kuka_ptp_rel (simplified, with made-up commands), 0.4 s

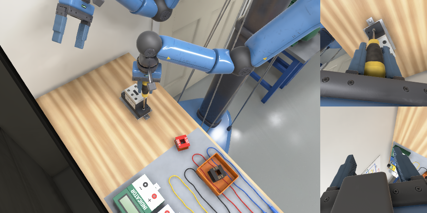R joints 20 20 116 33 -97 77, 610 -275 378, 66 34 -66, -70 -2 -71, 76. L joints -40 23 87 0 -109 -95, 453 -98 182, 1 -1 -100, 71 -71 1, 30. Torso joints 840. Base. Camera 834 271 911, -43 -32 -85, -71 70 9

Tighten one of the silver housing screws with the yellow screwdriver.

L: PTP_REL {A1 0.19, A2 0.07, A3 -0.14, A4 0.24, A5 0.09, A6 -47.68}
L: GRIP(0.4)
